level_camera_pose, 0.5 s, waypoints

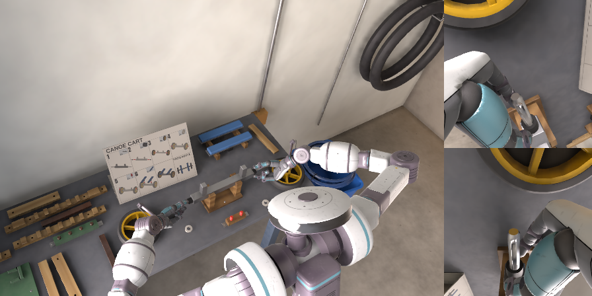R 304 1644 1194, -99 15 -1, 15 97 -21, 22, tips 22 29 153, 22 87 155, 9 54 93. L -52 1645 977, 72 3 70, 6 -100 -3, 24, tips 21 -27 153, 22 -89 155, 9 -55 93. Base. Camera 1758, 6 77 63, 100 -8 0
R576911549401515499515597479022t500500500i500500500m500500500 L487911494572503570506400497024t500500500i500500500m500500500 B500500500

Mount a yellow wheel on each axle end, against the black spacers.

R576911549401515499515597479021 L486911483585517549539416461024i500501499
